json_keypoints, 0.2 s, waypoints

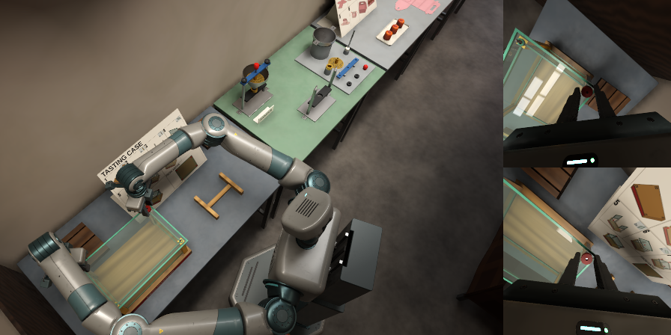R 642 30 185, 0 0 -100, 18 -98 0, 34. L 754 309 184, 0 0 -100, 91 41 0, 34. Base. Camera 175 399 1437, 11 -47 -87, -94 -33 6
{"right": {"points": [642.3, 29.8, 305.0, 637.4, 56.3, 185.0, 646.9, 3.2, 185.0]}, "left": {"points": [754.0, 309.2, 304.5, 778.7, 319.9, 184.5, 729.8, 298.1, 184.5]}, "base": [0.0, 0.0, 0.000]}

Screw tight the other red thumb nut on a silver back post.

{"right": {"points": [642.1, 30.5, 304.1, 638.2, 39.7, 184.1, 645.5, 21.1, 184.1]}, "left": {"points": [754.3, 309.9, 304.2, 762.4, 315.5, 184.2, 746.4, 303.5, 184.2]}}
